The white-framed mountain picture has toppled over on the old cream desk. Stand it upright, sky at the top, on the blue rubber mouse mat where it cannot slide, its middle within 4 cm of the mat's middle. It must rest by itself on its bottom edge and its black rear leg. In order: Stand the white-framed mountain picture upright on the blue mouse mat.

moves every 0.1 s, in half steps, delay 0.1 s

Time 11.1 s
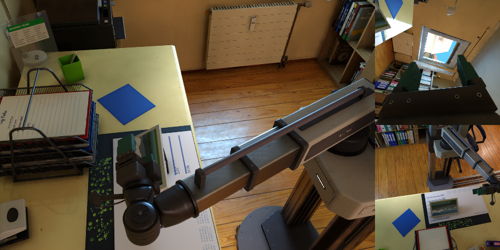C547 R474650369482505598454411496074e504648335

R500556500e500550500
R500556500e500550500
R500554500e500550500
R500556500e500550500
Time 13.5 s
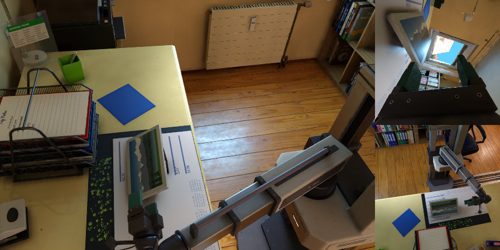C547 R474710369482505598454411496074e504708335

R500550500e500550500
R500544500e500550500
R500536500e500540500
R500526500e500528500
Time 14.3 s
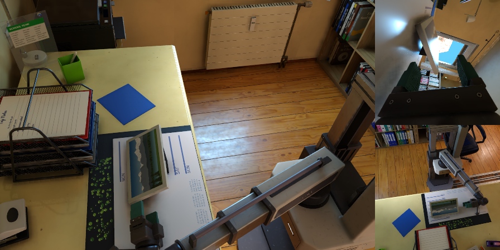C547 R474722369482504598454411495074e504720335

hold
hold
R501500521500504500500
R502500542500508500500
R504500566500512500500
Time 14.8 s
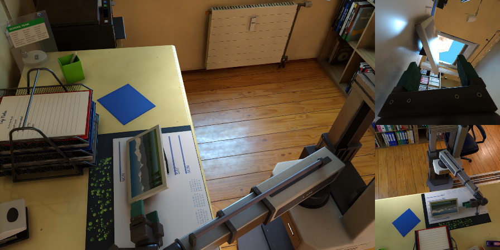C547 R474722373485504599454411496074e503720338

R506500576500512500500
R505500587500514500500
R505500587500514500500
R505500575
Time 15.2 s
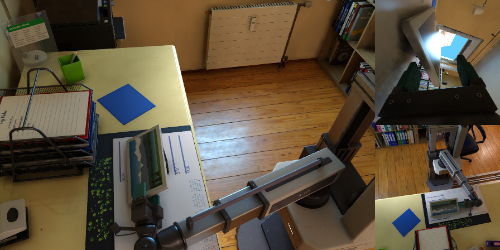C547 R475722389494504600454411500074e501720351

R504500558500504500500
R503500533
R500500513
hold
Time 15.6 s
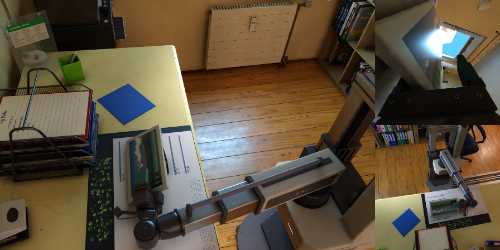C547 R476722397496504600454411501074e501720358

hold
hold
R500500500500500500460
R500500500500500500460
R500500500500500500460
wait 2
R500500500500500500460
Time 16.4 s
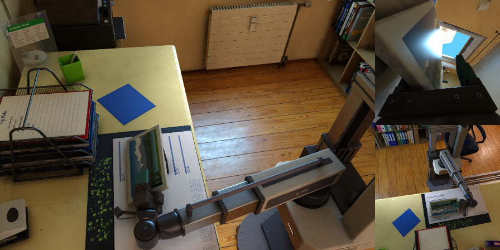C547 R476722397495504600454411501061e501720358

R500500500500500500460
R500500500500500500460
R500500500500500500461
hold
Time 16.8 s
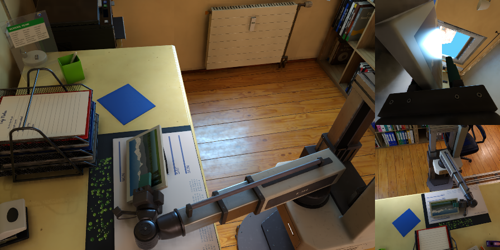C547 R476721397495503600454411501025e501720358

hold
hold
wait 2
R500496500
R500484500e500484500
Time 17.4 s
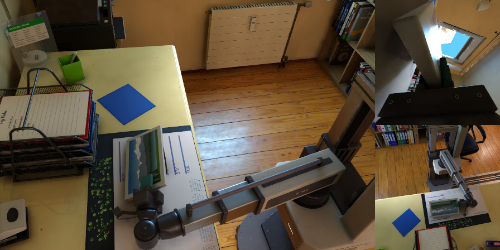C547 R476721397495503600453412501014e501720358

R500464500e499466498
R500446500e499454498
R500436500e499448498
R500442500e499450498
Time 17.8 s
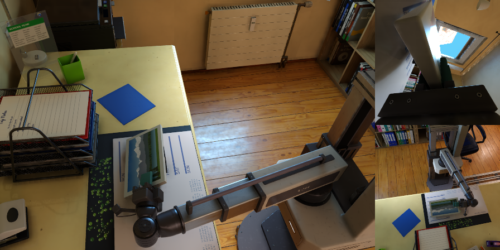C547 R476715397495504600454411501022e501712358

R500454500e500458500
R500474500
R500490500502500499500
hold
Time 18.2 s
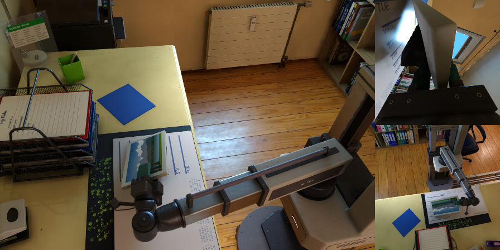C547 R476708397495504600454411501037e501706358

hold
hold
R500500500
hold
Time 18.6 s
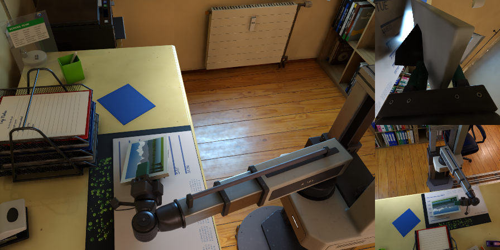C547 R475708397495503600454411501040e501706358

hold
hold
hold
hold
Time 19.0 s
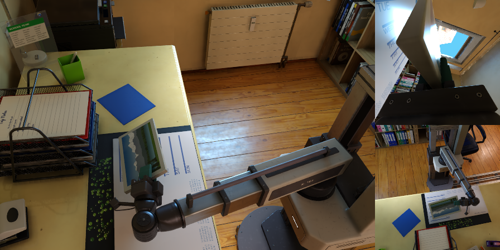C547 R475708397495504600453412501014e501706358

R496500518499500509500
R490498537500502519500
R485496558501502532500
R480494569503502537500
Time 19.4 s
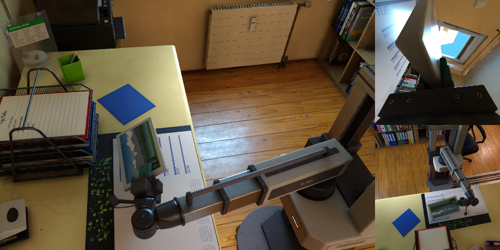C547 R474709402496505600460408503014e499706363

R480496575501502540500
R479496578501504540500
R480498575499502540500
R480498575499502540500
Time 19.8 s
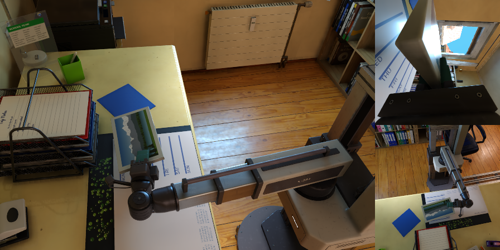C547 R470709416496505600486401504014e496706376

R480498575499502540500
R480500575499504540500
R479502573498504541500
R478502571498504541500
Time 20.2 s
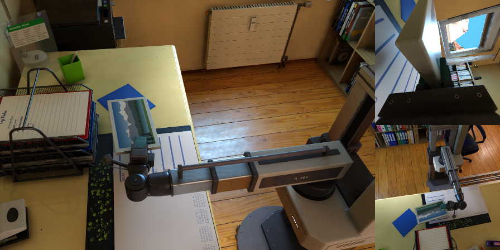C547 R466709431496507600513401507014e492706388

R478502571498504541500
R478504571497502539500
R480504571495502540500
R480506569495504540500
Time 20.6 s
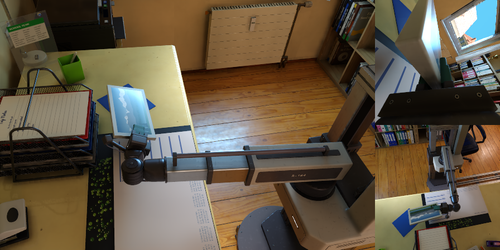C547 R461711445496510599539408511014e488706399

R478506571495504540500
R478506569495504540500
R478508569493504541500
R479508567493506541500
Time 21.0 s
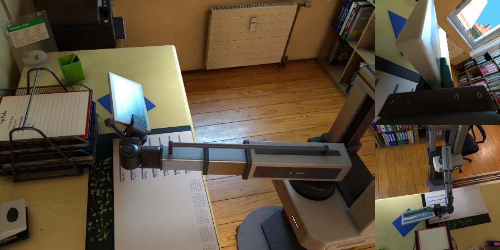C547 R457713458495514599562422514014e484706411

R476510566493506541500
R478508563492506539500
R476508564492504539500
R478508563492506539500
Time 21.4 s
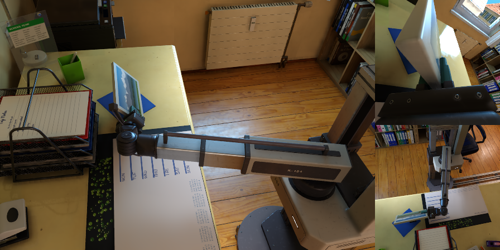C547 R453716471495520598580442516014e480706422

R481506555493506534500
R486504543495504527500
R492500524499502515500
hold
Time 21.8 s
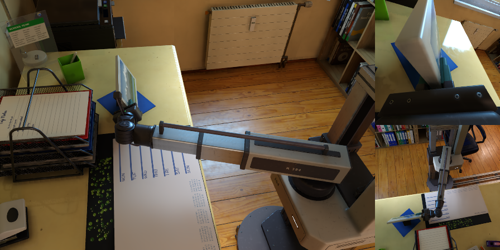C547 R449718481493524597591461516014e477706430

hold
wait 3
R500496500
R500504500e499510498
R500518500e499524498
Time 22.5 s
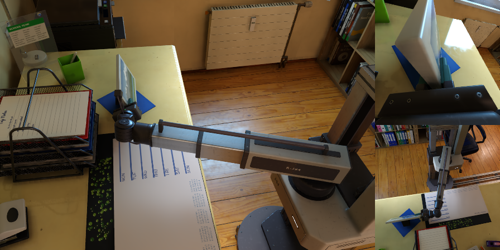C547 R449718482493525597591462516014e477706431

R500530500e501536497
R499528498e501532497
hold
hold
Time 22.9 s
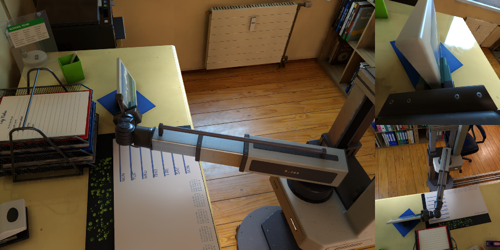C547 R449723482493524597591462515014e477712430

hold
hold
R500500500
R500502500
R500504500
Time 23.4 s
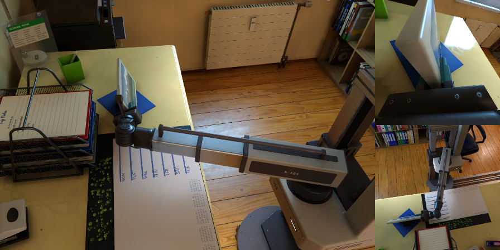C547 R449723482493523597591462515014e477712430

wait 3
R500502500500500500540
R500502500500500500540
R500502500500500500540
R500502500501500502540
R500502500501500502540
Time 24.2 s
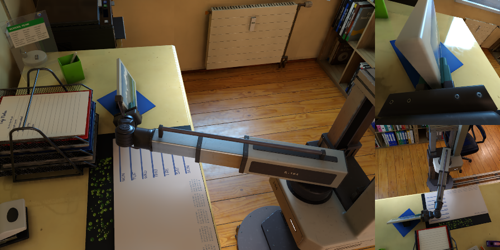C547 R449724482493523597591462515018e477713430

R500502500500500500540
hold
hold
hold
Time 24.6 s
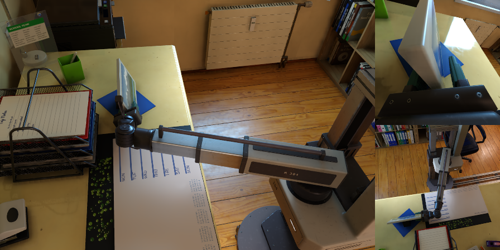C547 R449724482493523597591462515054e477713430

hold
R502500493
R503500471
R504500446
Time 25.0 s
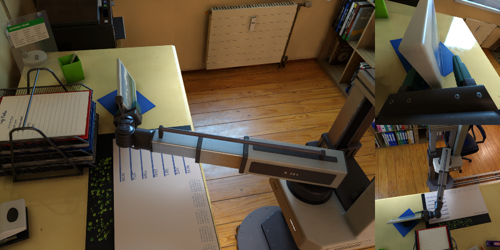C547 R449724480493523597591462515058e477713428

R505496418
R505490401506500500500
R506476396515500501500
R507466404522500501500
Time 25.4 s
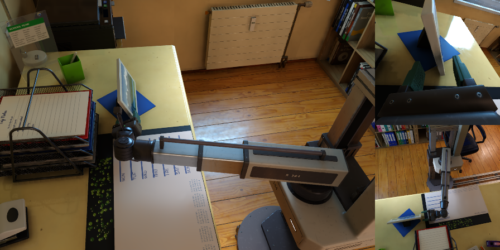C547 R450722462493519598591461514058e478713413

R505460418522500503500
R503466437520500502500
R501478468
hold
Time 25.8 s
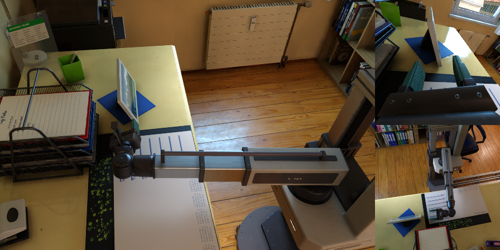C547 R451716449493507600592461509058e479713402

hold
R500500500
hold
hold
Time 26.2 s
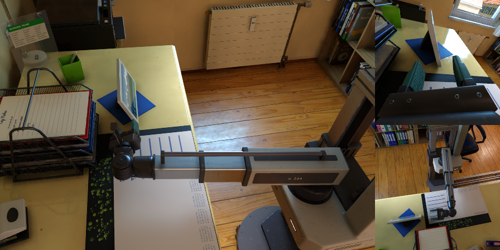C547 R451716449493506600592461509058e479712402

hold
hold
hold
hold
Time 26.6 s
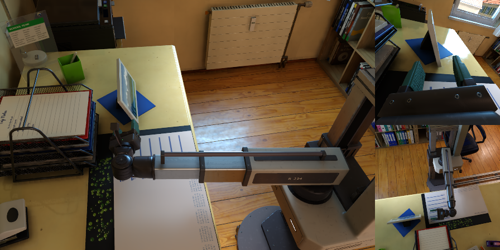C547 R451716449493506600592461509058e479712402

done
